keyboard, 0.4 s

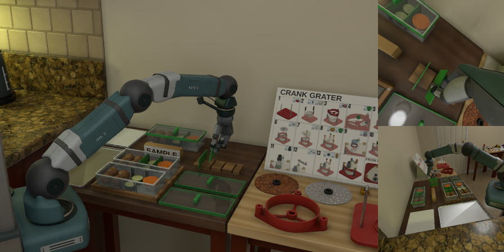R 92 723 1543, -32 80 -51, 43 60 67, 0, tips 36 52 115, 20 44 119, 5 40 64. Base. Camera 797, 0 38 93, 100 1 0

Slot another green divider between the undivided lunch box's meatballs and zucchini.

> a65 r29 s32 i1 l1
